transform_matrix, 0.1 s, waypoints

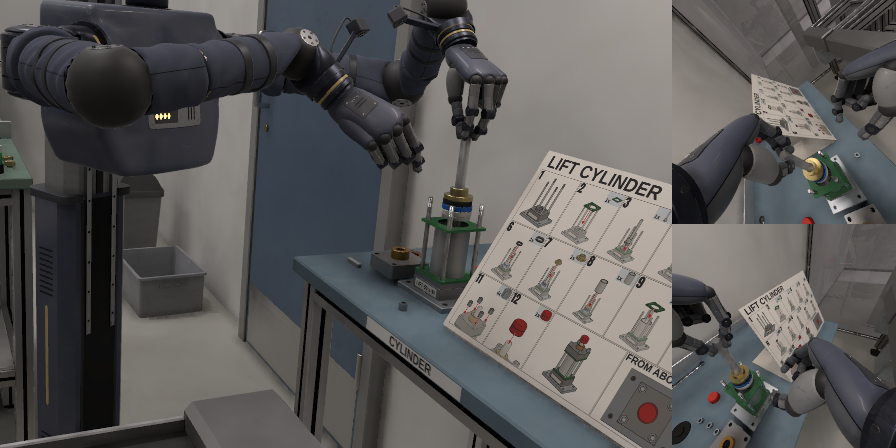R 547 46 230, 19 61 -77, 95 -30 0, 18, tips 15 24 124, 15 70 125, 6 43 74, -10 40 66, -21 39 59. L 593 152 275, 8 -5 -100, -86 50 -9, 7, tips 15 -35 124, 24 -56 125, 6 -58 125, -10 -43 56, -22 -42 51. Base. Camera 1055 -956 427, -51 82 -26, 84 54 9
right matrix: 0.232 0.955 0.186 0.547 0.735 -0.297 0.610 0.046 0.638 -0.005 -0.770 0.230; gripper: 0.018; thumb: 0.015 0.024 0.124; index: 0.015 0.070 0.125; middle: 0.006 0.043 0.074; ring: -0.010 0.040 0.066; little: -0.021 0.039 0.059
left matrix: -0.500 -0.863 0.078 0.593 -0.866 0.498 -0.048 0.152 0.002 -0.091 -0.996 0.275; gripper: 0.007; thumb: 0.015 -0.035 0.124; index: 0.024 -0.056 0.125; middle: 0.006 -0.058 0.125; ring: -0.010 -0.043 0.056; little: -0.022 -0.042 0.051
base: 0.000 0.000 0.000

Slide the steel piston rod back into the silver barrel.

right matrix: 0.278 0.937 0.212 0.565 0.743 -0.349 0.571 0.086 0.610 -0.001 -0.793 0.239; little: -0.022 0.039 0.060
left matrix: -0.500 -0.862 0.079 0.592 -0.866 0.498 -0.048 0.152 0.002 -0.092 -0.996 0.276; gripper: 0.000; thumb: 0.016 -0.046 0.121; index: 0.023 -0.051 0.124; middle: 0.006 -0.053 0.123
